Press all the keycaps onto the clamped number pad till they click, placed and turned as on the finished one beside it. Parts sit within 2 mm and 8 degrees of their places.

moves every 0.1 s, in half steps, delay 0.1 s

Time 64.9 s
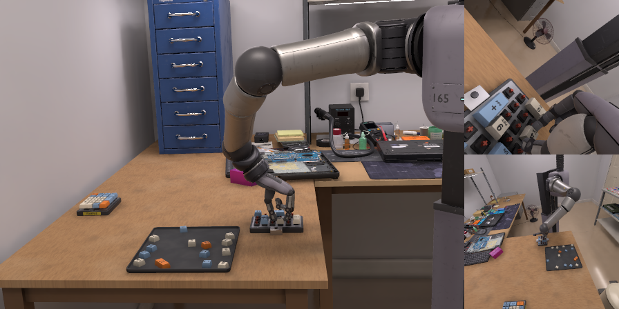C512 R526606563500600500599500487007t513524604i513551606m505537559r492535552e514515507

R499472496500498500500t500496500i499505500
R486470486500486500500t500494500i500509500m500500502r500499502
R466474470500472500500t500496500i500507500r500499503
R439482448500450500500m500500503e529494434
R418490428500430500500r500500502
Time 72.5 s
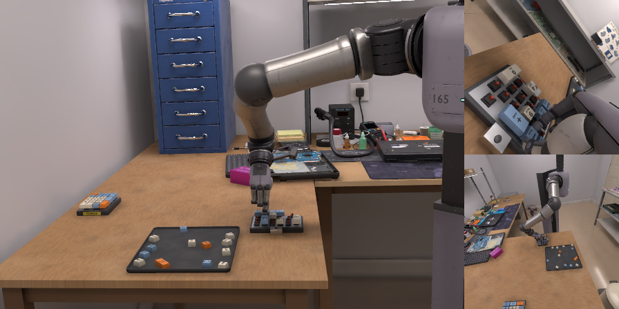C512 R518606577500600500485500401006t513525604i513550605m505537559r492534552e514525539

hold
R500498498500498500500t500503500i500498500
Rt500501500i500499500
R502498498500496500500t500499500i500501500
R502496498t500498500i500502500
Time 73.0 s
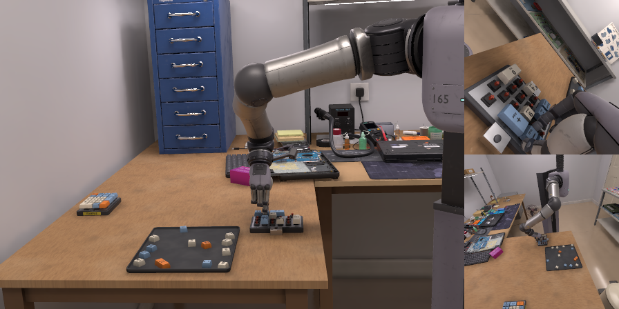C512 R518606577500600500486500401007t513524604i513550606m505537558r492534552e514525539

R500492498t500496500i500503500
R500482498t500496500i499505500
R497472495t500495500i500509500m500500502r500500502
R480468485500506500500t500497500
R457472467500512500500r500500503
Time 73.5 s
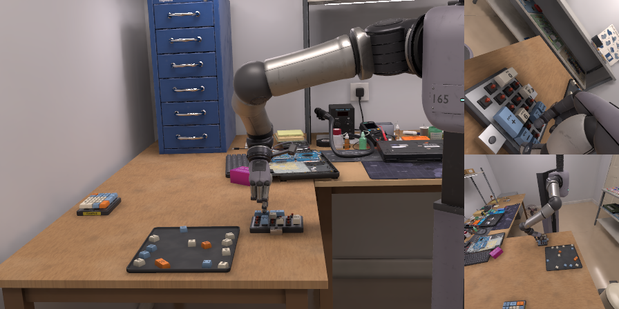C512 R517603577500600500487500401016t513519604i513558606m505537559r492534553e513524537

R422482441500522500500m500500502
R393492420500530500500
R377496408500534500500
R372498403500536500500m500500501
R370498401500536502500
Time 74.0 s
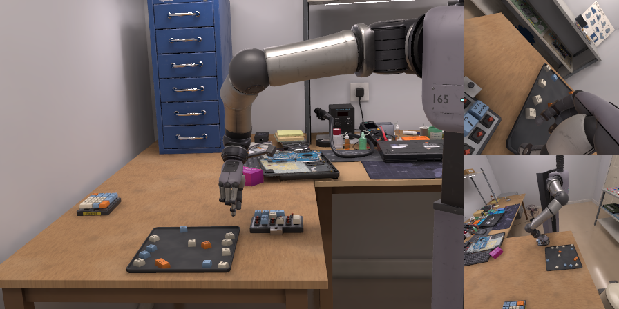C512 R497600563501600500468500405019t513518604i513561606m505537562r492534555e511517527

R370498403500536502500
R370500403500536502500
R370504403500536500500
R372516403500536500500
R375526405500534502500
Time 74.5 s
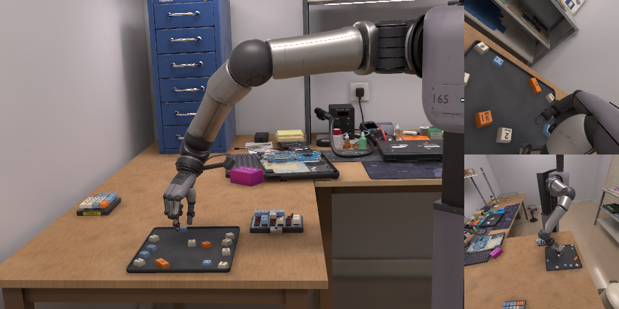C512 R467601542501600500444500417019t513518604i513561606m505537562r492534555e512512517

R403528424502528502500
R433524447502520502500
R466516472
R487508490500504502500
hold
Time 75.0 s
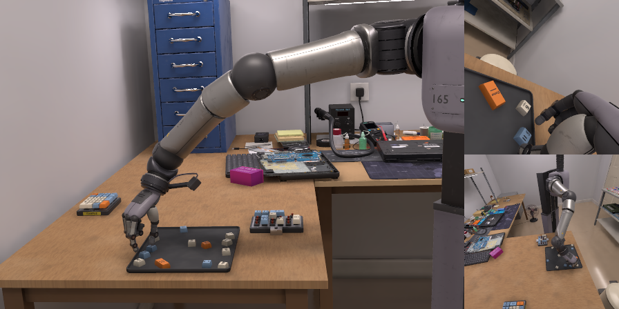C512 R449606529500600500431501428019t513518604i513561606m505537562r492534555e513518515

hold
hold
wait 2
R504498503
hold
hold
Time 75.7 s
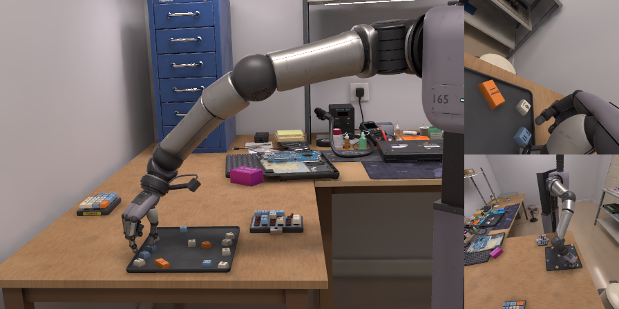C512 R449607529500600500431500428019t513518604i513561606m505537562r492534555e513519515

hold
R502510498t500504500i500494500
R502520498t500505500
R502520500t500505500i500493500
R502512500t500504500i500493500
Rt500504500i500493500
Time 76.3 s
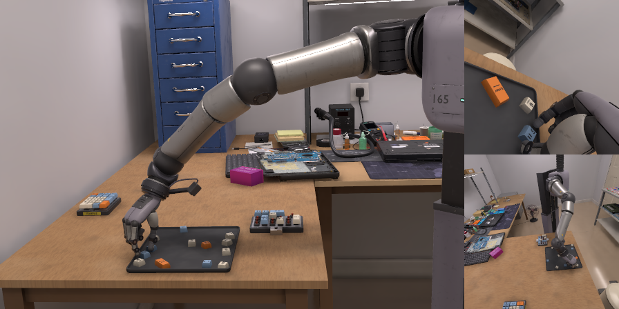C512 R449610529500600500431500428012t513522604i513555606m505537562r492534555e513521516

R502500498t500504500i501493499
Rt500502500
Rt500504499i501495498m500500499r500500499
Rm500500498r500500498
Ri500496499m500500497
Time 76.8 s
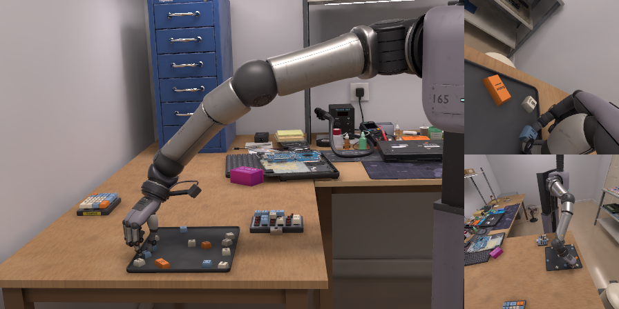C512 R449610529500600500431500428006t513524605i514549606m505537562r492534555e513522516

Rr500500498
R502496500
R502484500
R506468503500498500500
R520454513500482500500
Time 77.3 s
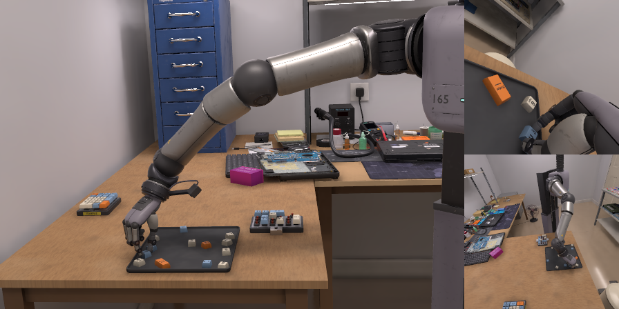C512 R449610529500600500431500428006t513525605i513549606m505537559r492534553e513521516

R544450529500460500500
R575458552500428500500
R602468573500400500500
R618480585500384498500
R626490589500378498500
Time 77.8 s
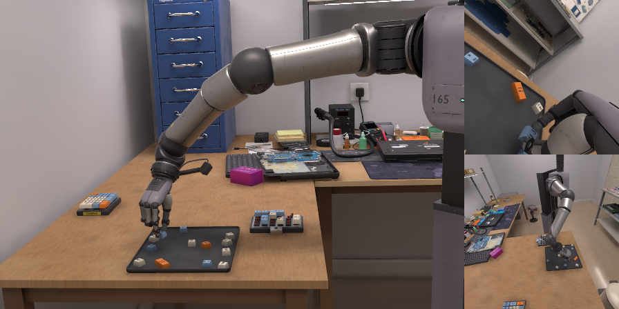C512 R460601537499600500462500407006t513525605i513549606m505537559r492534552e512516518

R628496589500378498500
R628498589500378498500
R628498589500378498500e505528497
R626498587500376498500e508526477
R626498587500376498500e512528459
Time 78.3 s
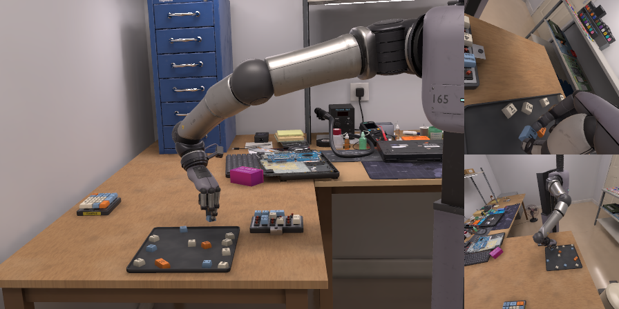C512 R488600556499600501551501414006t513525605i513549606m505537559r492534552e512522522

R622500584501380496500
R599504568501404496500
R569510547501432496500
R538510526500462498500
hold
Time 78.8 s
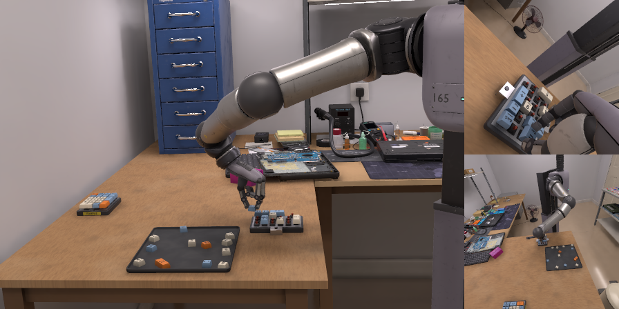C512 R511601572500600500597500476006t513525605i513549606m505537559r492534552e515528513

R506502503
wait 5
R500500498
hold
hold
hold
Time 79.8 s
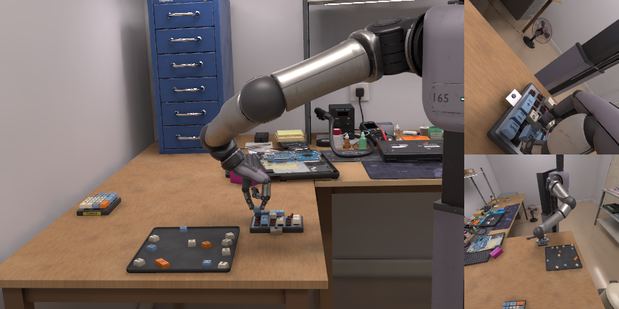C512 R513602573500600500599500483006t513525605i513549606m505537559r492534552e516529512

R502506498
R502512498
R502518500
R502516500
R502514500
R500508498
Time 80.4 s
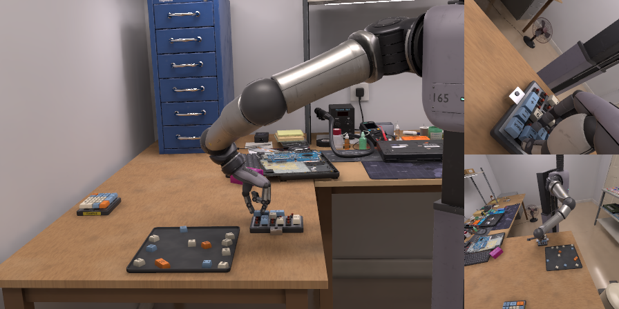C512 R513605573500600500599500483006t513525605i513549606m505537559r492534552e516531513

R500504498
hold
hold
hold
R502498500502498500500t500502499i500498499
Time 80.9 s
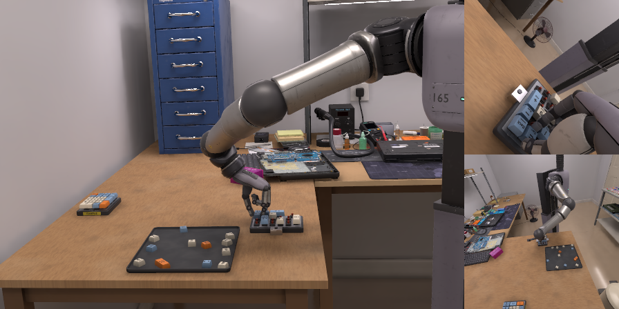C512 R513606573500600500599500483006t513525605i513549606m505537559r492534552e517532513

Rt501500500i500499500
R502496498t500499500i500502500
R502492498500498500500t500497500i500503500
R500480498t500496500i500504500
R499472496500502500500t500493500i499510500m500500501r500500501
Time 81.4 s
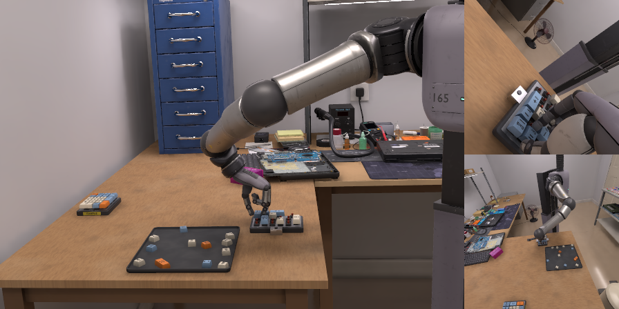C512 R513605573500600500599500484010t513522605i513551606m505537559r492534552e517531512

R486470484500512500500t500495500m500500502r500500502
R471474465500526500500t500498500r500500502
R447482437500546500500r500500502
R428492416500564500500m500500501
R417500400500574502500
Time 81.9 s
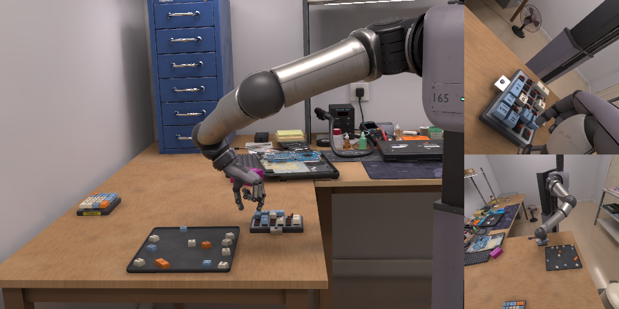C512 R507600566500600501594500466019t513517605i512561606m505537561r492534555e515527512

R413506397500578502500
R413516395500580502500
R417524400498578500500
R432528420498562500500
R452526444498542500500
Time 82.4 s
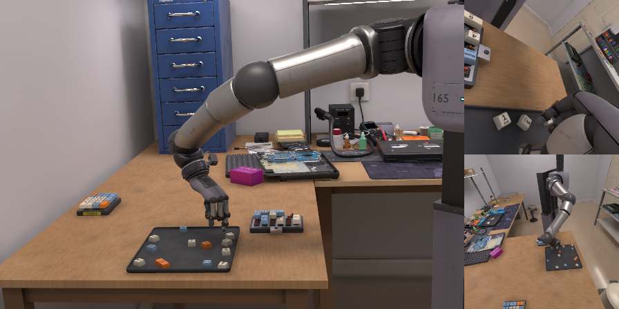C512 R487604544500600501560500420019t513518605i512561606m505537562r492534555e514522514

R476516470500524502500
hold
R501500496
R502500498
hold
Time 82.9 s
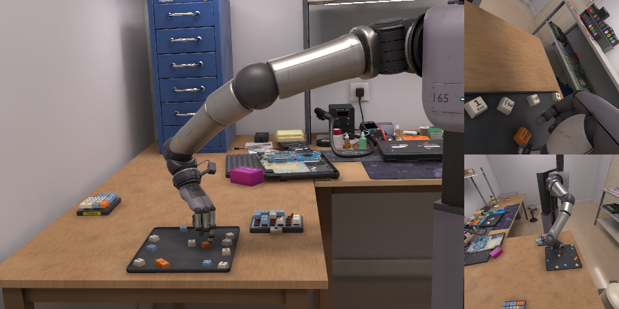C512 R482606539500600500547500412019t513518605i512561606m505537562r492534555e514523516

R502502500t500505500i500493500
R502512500t500506500
R502522500500498500500i501492500
R502520500t500505500i501492500
R500514500t500504500i501492500
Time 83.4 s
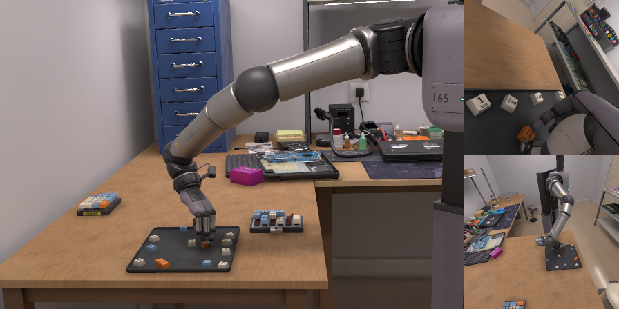C512 R482609539500600500548500412010t513523605i513553606m505537562r492534555e514525517

Rt500505500i501492499
Rt500502499i501495498
Rt500504499i501494498m500500499r500500499
Ri500495498m500500498r500500498
R502500500i500496499m500500497r500500497
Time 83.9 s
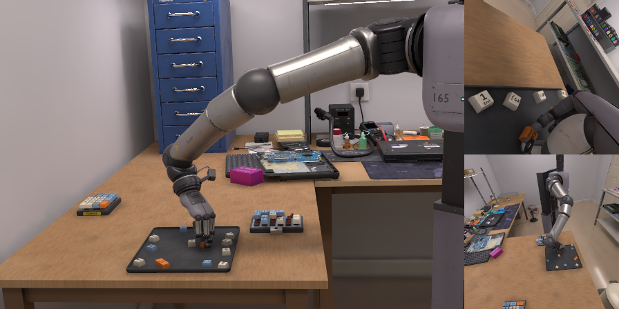C512 R482610539500600500548500412007t513524605i513548606m505537561r492534554e514526518

hold
hold
R502484498
R506468501500502500500
R520454513500512500500
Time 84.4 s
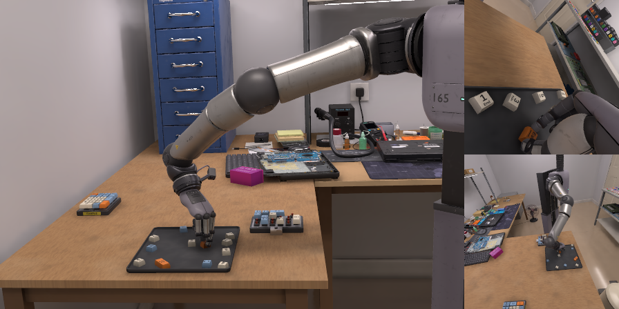C512 R482609539500600500548500412006t512524605i513548606m505537559r492534552e514526517

R541452533500524500500
R572458560500544500500
R596468582500560500500
R613480595500570500500
R615492595500570500500
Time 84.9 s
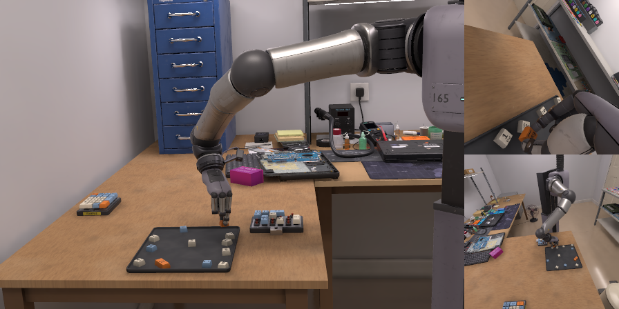C512 R495601550500600500521500402006t512524605i513548606m505537559r492534552e512517516

R593504575500556500500
R565514553500538498500
R534512526500520498500
hold
R504500501
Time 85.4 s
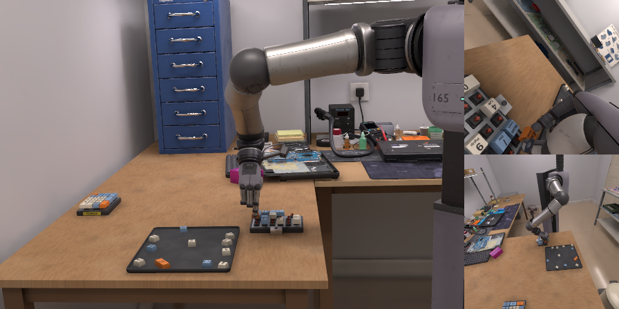C512 R511602563500600500487500401006t512524605i513548606m505537559r492534552e511516526

hold
hold
R500506500
R500512500500502500500
R502516498
R502516498t502505499m500500499r500501499
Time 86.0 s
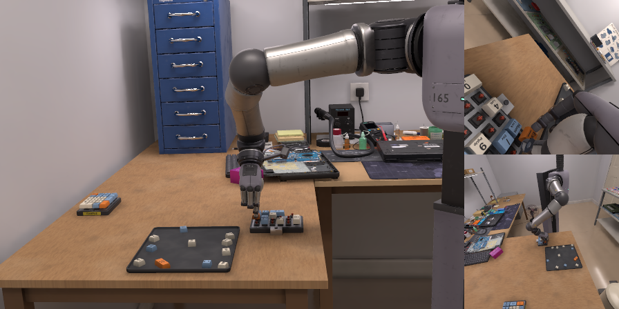C512 R511603563500600500487500401006t512524605i513548606m505537559r492534552e511517527

R502514498
R500508500
R500504498
hold
hold
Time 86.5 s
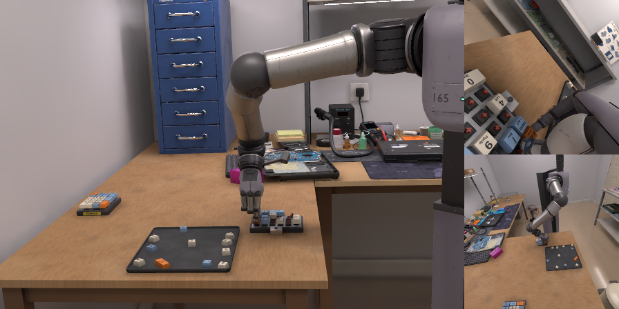C512 R511606563500600500486500401006t514524605i513549606m505537558r492535551e512519528

R502500498500498500500t500503499i501497499
Rt500501500i500499500
R502496500t500499500i500501500
R502492500t500498500i499502500
R500482500t500497500i499503500
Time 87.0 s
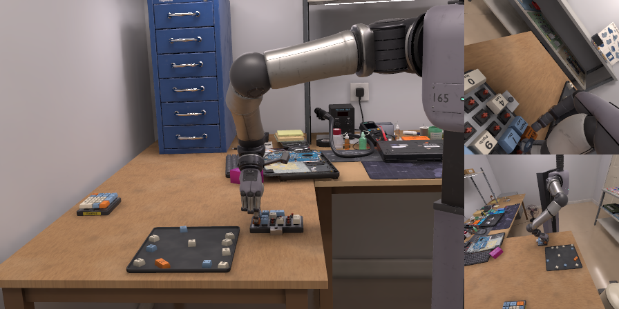C512 R512606563500600500487500401008t514523605i513550606m505537558r492535551e512519528

R499472496t500496500i499504500
R483468481500508502500t500493499i500511499m500500502r500499502
R462474460500518502500t500496499r500499503
R430484428500534500500t499499500r500499503
R406492404500546500500i499502500m500500502r500500502
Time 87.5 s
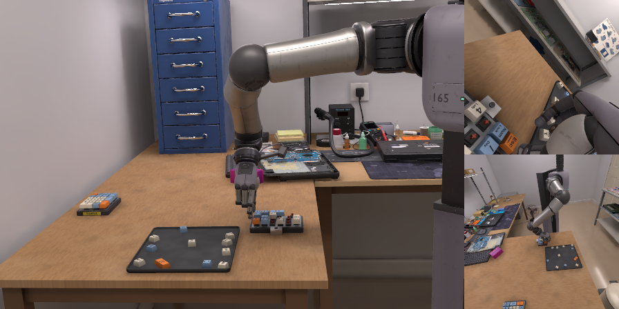C512 R505601558500600500477500403020t513517604i513561605m505537560r492534554e511513523

R390496390500554500500m500500502
R385496385500556500500i500499500
R383500384500556500500m500500501
R385504385500556502500
R385516385500558502500
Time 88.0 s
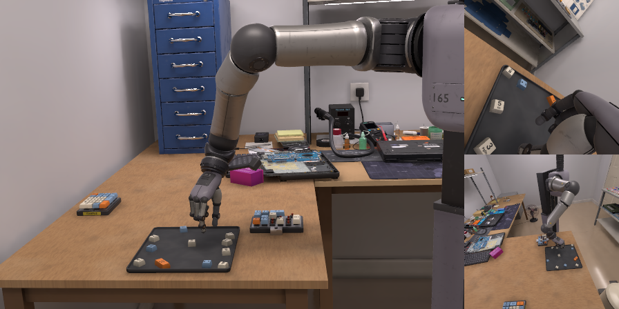C512 R482601536501600500443501418019t513518605i513561605m505537562r492534555e513505511

R390524390500556502500
R411528409500544502500
R439524438500530502500
R469516467500516500500e502520484
R490506488500508500500
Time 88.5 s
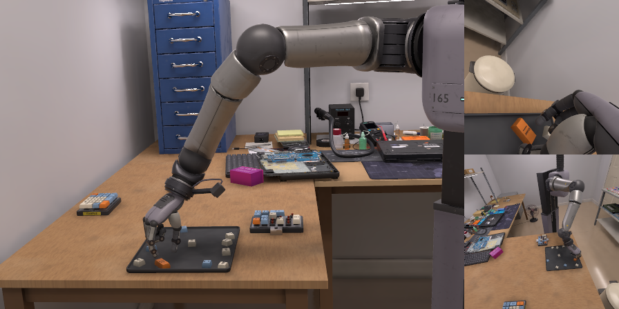C512 R461606516500600500419500441019t513518605i513561605m505537562r492534555e516506502

hold
hold
R502500500
hold
hold
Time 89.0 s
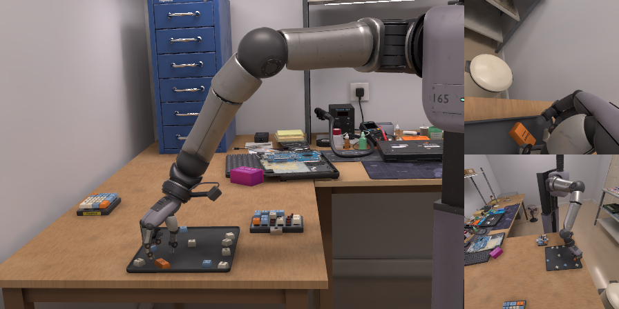C512 R460607516500600500418500443019t513518605i513561605m505537562r492534555e516507501

R502510500t500505500i500496500
R502520500t500506500i500495500
R504522501t500506500i500495500
R502514500500500502500t500505500i500495500
Rt500505500i500495500
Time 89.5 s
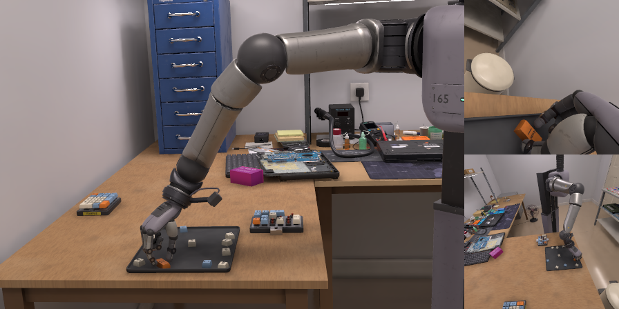C512 R461610516500600500418500443010t513524605i513556605m505537562r492534555e516510502

Rt500505500i500495500
Ri501494500
Rt500504499i500496499
Rt500504498m500500498r500500499
Rr500500498
Rm500500497
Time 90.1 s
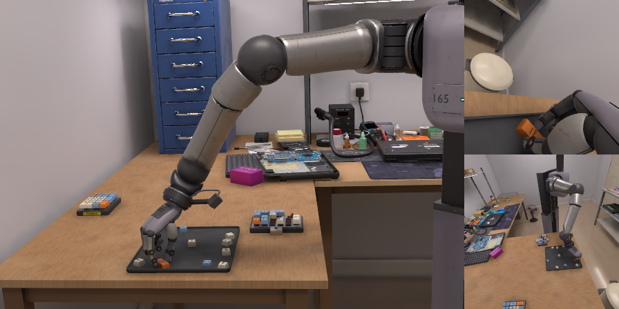C512 R460610516500600500418500443005t513527605i513552606m505537562r492534555e516510502

Rr500500498
hold
hold
R504498501
hold
hold
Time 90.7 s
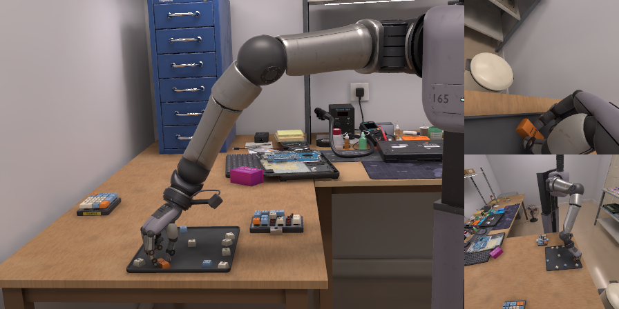C512 R461610516500600500418500443005t513527604i513552606m506537559r492534552e516510502

hold
R502482500
R504466503
R520452515500494500500
R543450533500486500500
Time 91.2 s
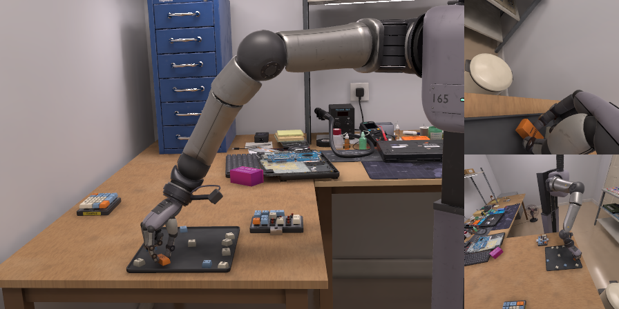C512 R461607516500600500418500443005t513527604i513552606m506537559r492534552e516508501

R576458560500476500500
R600468585500466500500
R616482599500462500500
R622490602500460500500
R624496602500458498500
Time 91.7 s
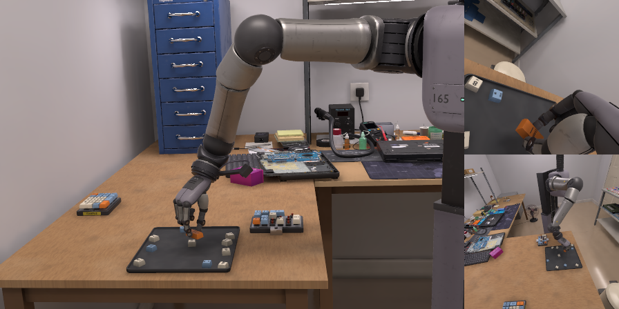C512 R480600532499600500432499427005t513527604i513552606m506537559r492534552e515501505

R624498602500458498500e483542556
R624500602500458498500
R622500602500460500500
R622498602500460500500
R622498602500460500500
